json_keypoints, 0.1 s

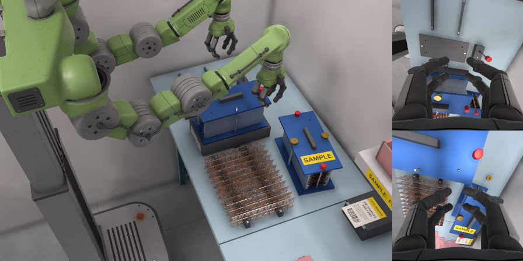R 655 -78 236, 0 0 -100, 97 24 0, 21, tips 18 -18 147, 18 18 146, -18 18 146, -18 -18 147. L 600 219 237, 0 -1 -100, 99 15 0, 32, tips 19 24 147, 18 -24 146, -18 -24 146, -18 23 147. Base. Camera 108 -982 1278, 20 62 -76, 94 -33 -3
{"right": {"points": [654.9, -77.8, 356.3, 635.6, -82.9, 236.2, 675.1, -72.9, 236.4], "thumb": [18.4, -18.4, 146.6], "index": [18.4, 18.4, 146.4], "middle": [-18.4, 18.4, 146.4], "ring": [-18.4, -18.5, 146.9]}, "left": {"points": [599.9, 219.4, 356.8, 626.1, 222.6, 236.9, 574.6, 214.7, 236.7], "thumb": [18.7, 24.2, 146.5], "index": [18.4, -24.0, 146.2], "middle": [-18.4, -24.3, 146.3], "ring": [-18.4, 23.5, 146.8]}, "base": [0.0, 0.0, 0.000]}

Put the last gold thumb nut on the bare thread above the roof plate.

{"right": {"points": [657.2, -76.4, 355.2, 637.5, -81.7, 235.2, 677.6, -71.6, 235.3], "thumb": [18.4, -19.1, 146.4], "index": [18.4, 18.7, 147.0], "middle": [-18.4, 18.7, 147.0], "ring": [-18.4, -18.8, 147.0]}, "left": {"points": [602.0, 220.7, 355.1, 627.9, 223.8, 235.1, 576.6, 216.0, 235.1], "thumb": [18.7, 24.5, 146.1], "index": [18.4, -24.3, 145.9], "middle": [-18.4, -24.2, 145.9], "ring": [-18.4, 23.1, 146.3]}, "base": [39.5, 6.6, 0.000]}
